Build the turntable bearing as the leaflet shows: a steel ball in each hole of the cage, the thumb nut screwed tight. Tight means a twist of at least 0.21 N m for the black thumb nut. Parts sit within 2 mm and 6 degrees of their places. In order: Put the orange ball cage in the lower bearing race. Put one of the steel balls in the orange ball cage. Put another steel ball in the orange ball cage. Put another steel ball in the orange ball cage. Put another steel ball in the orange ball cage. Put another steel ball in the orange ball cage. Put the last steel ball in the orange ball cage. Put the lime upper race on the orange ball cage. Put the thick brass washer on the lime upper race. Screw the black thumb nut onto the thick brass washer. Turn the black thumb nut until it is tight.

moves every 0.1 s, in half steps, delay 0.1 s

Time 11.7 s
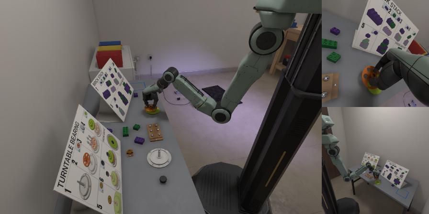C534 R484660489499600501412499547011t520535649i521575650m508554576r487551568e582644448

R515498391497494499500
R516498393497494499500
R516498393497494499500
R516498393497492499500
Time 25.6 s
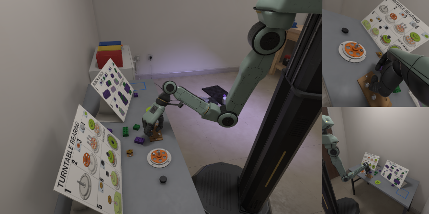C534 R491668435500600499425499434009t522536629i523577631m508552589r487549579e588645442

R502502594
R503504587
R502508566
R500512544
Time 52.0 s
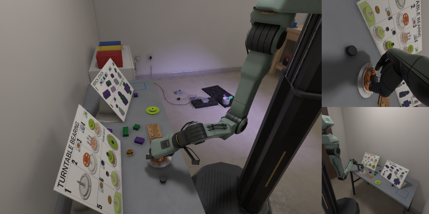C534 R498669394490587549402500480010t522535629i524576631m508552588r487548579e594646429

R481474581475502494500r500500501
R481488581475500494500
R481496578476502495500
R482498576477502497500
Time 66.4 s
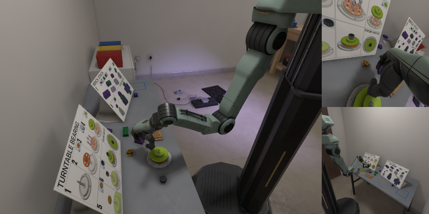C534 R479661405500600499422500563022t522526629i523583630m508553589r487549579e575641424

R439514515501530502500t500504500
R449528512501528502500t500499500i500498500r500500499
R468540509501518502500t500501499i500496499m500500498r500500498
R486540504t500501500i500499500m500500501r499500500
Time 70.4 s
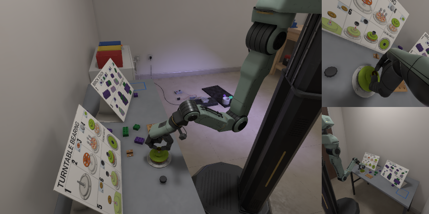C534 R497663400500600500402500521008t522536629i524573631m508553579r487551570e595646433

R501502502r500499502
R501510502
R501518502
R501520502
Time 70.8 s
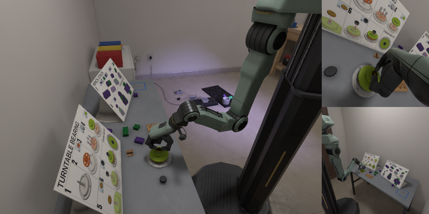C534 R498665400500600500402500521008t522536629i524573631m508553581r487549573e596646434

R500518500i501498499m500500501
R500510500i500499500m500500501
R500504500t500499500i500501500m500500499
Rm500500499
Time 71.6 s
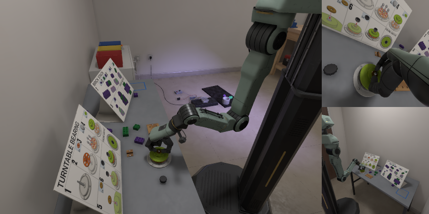C534 R498668400500600500402500521010t522534629i524574631m508553581r487549573e597646435

Rt500499500m500499506r500499505
R501498497500498500500m500500506r500499505
R502492487500492500500t500497500i500504500r500500503
R503488473500484500500t500495500i499506499m500500502
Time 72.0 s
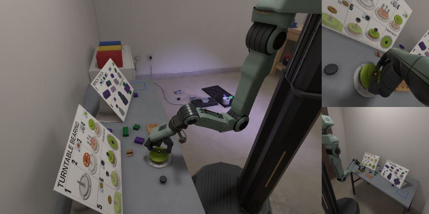C534 R498668400500600500402500520015t522532629i523580631m508552588r487548578e597646435

R505492457500474500500t500495500r500500501
R507498449500468500500m500500501
R506500448500466500500i500501500
R505500446498466501500
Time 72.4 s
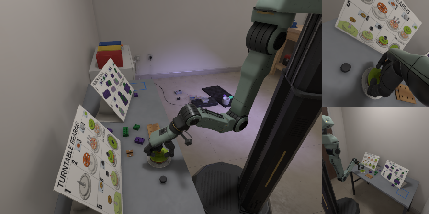C534 R499666390500600500400500500023t522527629i522586630m508552589r487548580e596646434

R507500445498466501500
R508500447500466500500
R506502448499468498500
R505506453497470499500
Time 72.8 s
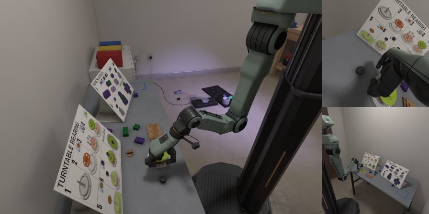C534 R500666378500600501404500474024t522526629i522586630m508553589r487548580e594646432

R505518465498478501500
R504522479498488501500
R502514492499494498500
R500504500
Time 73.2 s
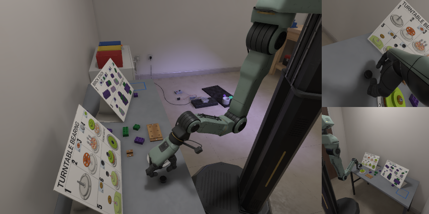C534 R501670371500600500408500460024t522526629i522586630m508553589r487548580e593646431

hold
hold
R502518492
R503536482
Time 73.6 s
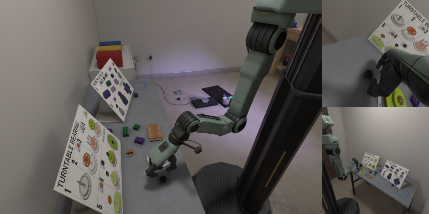C534 R501670371500600500409500460024t522526629i522586630m508553589r487548580e593646431

R505540485
R503532493t500502500i500499500
R500518500t500505500i500495500
R500506500
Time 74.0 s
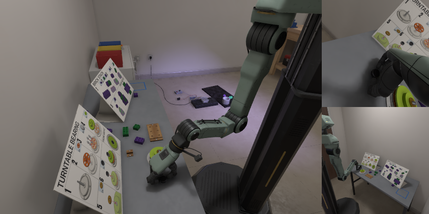C534 R502678368501600500409501460023t522527629i522585630m508553589r487548580e595646432

Ri501495500
Rt500502500i501495500
Rt500499500i500499500
Rt500500499i500499499m500500499r500500499
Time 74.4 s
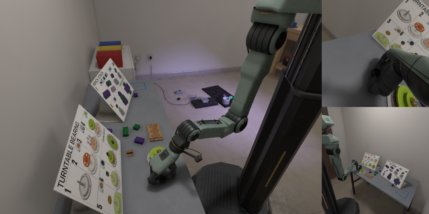C534 R502679368501600500409501460016t522531629i523580630m508553589r487548580e595646432

Rt500503498i500497498m500500496r500500497
Rt501506498i501494498r500500496
R500496500m500500496r500500496
R500480500t501506498i501493498m500500496r500500497
R498460501t500504499i501495499m500500496r500500497
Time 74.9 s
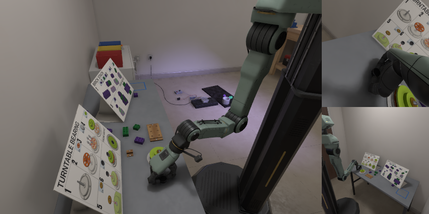C534 R502678368501600500408501460014t523532628i523579630m508553585r487548576e595646432

R499442505500498500500t500501500i500497500m500500496r500500497
R498432513500494500500t500501500m500500496r500501497
R495446531500482500500r500501497
R492470549500470500500t500502499i501495498m500501497
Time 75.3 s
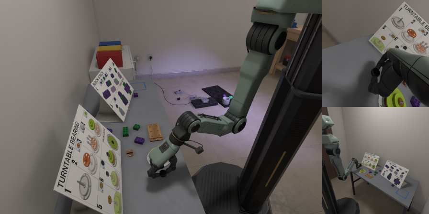C534 R502667370500600500409500458014t523533628i523579631m508553580r487549572e592645430

R491490559500466500500t500503499i501494498r500501498
R489498560500464500500t500504498i501494497m500501498
R489500560502464499500t500505498i501493497r500501498
R489500560502466499500r500502498
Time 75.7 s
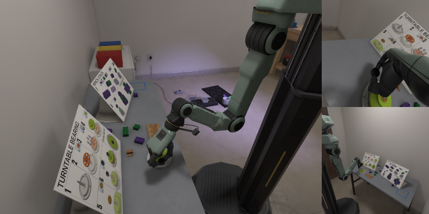C534 R500663382499600499423499437014t523533629i523578630m508554577r487550569e591646433

R491500559500466500500
R491502556500466500500t500505498
R493502546502474499500
R493500532502482499500
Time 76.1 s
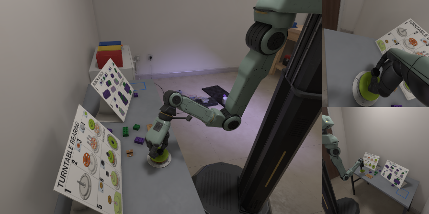C534 R498663395499600499442499418014t523533628i523578630m508554576r487552567e587645435

R498500515502490499500
R500500504t500504499i501494498
Rt500503499i501495498m500500499
Rt500501499i501497499
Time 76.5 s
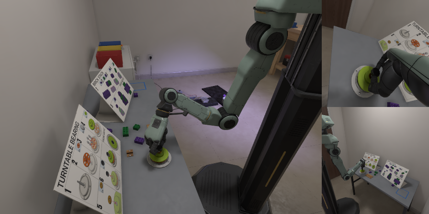C534 R497663399500600500450500413014t523533629i523578630m508554576r487552567e584644436

Rm500500501r500499501
R499502503m500500502r500499502
R498506504
R498512504
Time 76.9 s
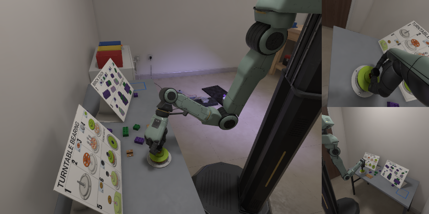C534 R497663399500600500450500414014t523533629i524579630m508554576r487551568e584644436

R499516503500506500500
R500510500500532500500m500499501r500500501
R502504499500560500500
R502500499500572500500t500502499
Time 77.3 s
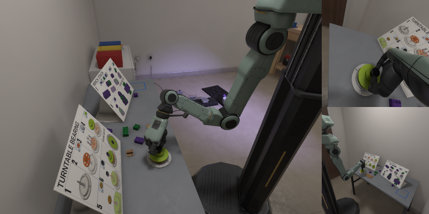C534 R496666400500600500441500419014t523532629i524578630m508554578r487551569e587645436

R499502498500570500500t500503499i500496499m500501499r500500499
R498502497501568502500t500505498i500495498m500501498r500500498
R498500497501568502500
R498500497501568502500t501506497i501495498r499501499
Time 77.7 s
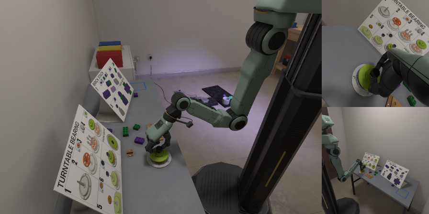C534 R497666401501600500408501460015t522532629i524577630m508554577r487551569e597646436

R498502497501568502500
R497502495500570500500
R495500496500570500500
R496500498502574499500
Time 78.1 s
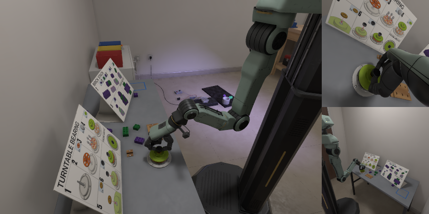C534 R498666401500600499400500505014t522532629i524577629m508554576r486552568e598646435

R496500498502580499500
R493500497502568499500
R493498497502534499500
hold
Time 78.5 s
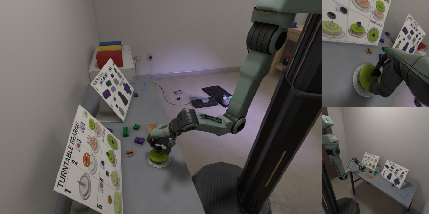C534 R498666400500600499421500561014t521532629i524577629m508554576r486552568e590645428

hold
Ri500496499
Rt501502499i500499500
Rt500499500i501500500
R493500500i500501500
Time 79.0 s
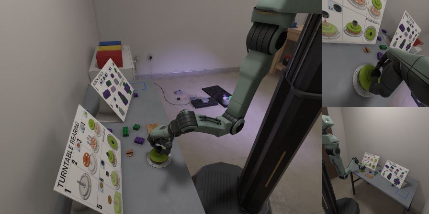C534 R498666400500600500423500564014t521532629i523577630m508554576r486552568e589645427

Rt500499499
Rt501499499i500501499
Rt501498499i500503499
Rt501497500i499504500
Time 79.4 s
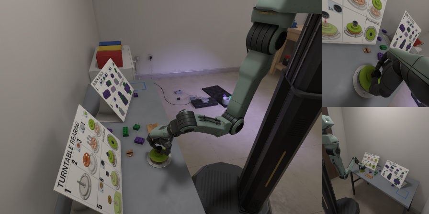C534 R498666400500600500423500564017t520530629i524578629m508554576r486552568e588645427

Rt501497500
hold
R502500499t501499500
R516498500
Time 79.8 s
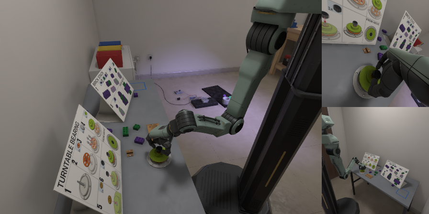C534 R497666400500600500423500564023t520526629i523582629m508554576r486552568e588645427

R533498501t501502500i500501500m500499504r500498504
R545498497m500500507r501497507
R544498495i500499500m500500507r501498507
R499500517500486500500m500499505
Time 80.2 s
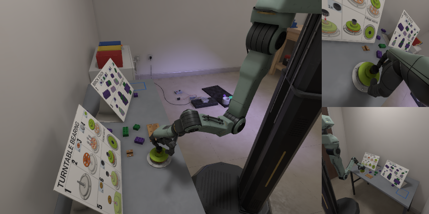C534 R502665400500600500424500565024t521527629i522586630m508553579r486550570e592645429

R447502541500470500500i501494499
R449502528500476500500
R478500494500492500500i500500501m500500502r500499502
R488498468i500501500m500500503
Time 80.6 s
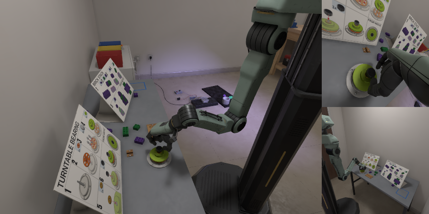C534 R499665405500600500416500554021t522528629i523583630m508552585r487549576e593646432

R477498458t503502499
R460500472i500501500r500500501
R453500491500498500500t503503498
R501500486500486500500
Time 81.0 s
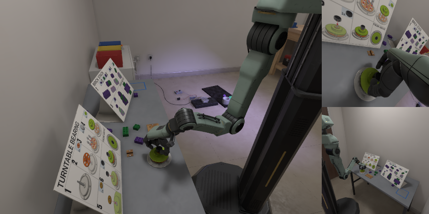C534 R494665398500600500415500553022t523527630i523583630m508552588r487548578e588645428

R560498467500474500500t500503499
R559498481498478501500t499501500
R521500511t499499500m500500501r500500501
R503502533
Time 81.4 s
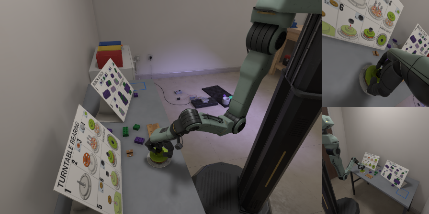C534 R500665394500600500409500540020t523530628i523584630m508552588r487548578e593646430

R513502541
R534502531
R542500517500498500500i500497499
R493502520502486499500
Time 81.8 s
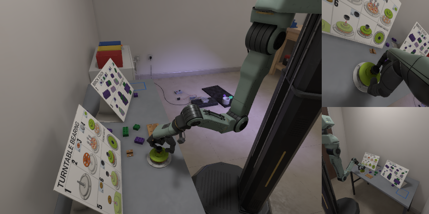C534 R502665401500600499408500540023t522529628i522588631m508552589r487548579e598646434

R436502526502472499500i501493498
R442500511500478500500i500496499
R481500488i500500501
R498498466
